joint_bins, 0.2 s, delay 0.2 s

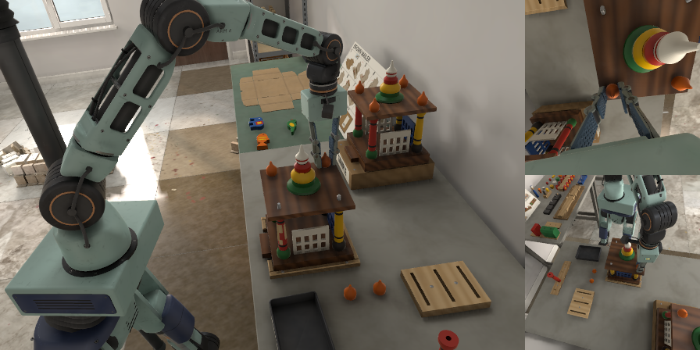R joints -22 38 19 81 -14 63 -66, 500 321 215, 1 -1 -100, -94 -33 0, 27. Torso joints 405. Base. Camera 471 -564 765, -13 82 -55, 99 9 -10

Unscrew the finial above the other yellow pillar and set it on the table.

141 131 148 129 114 130 47 39 128 128 128 128
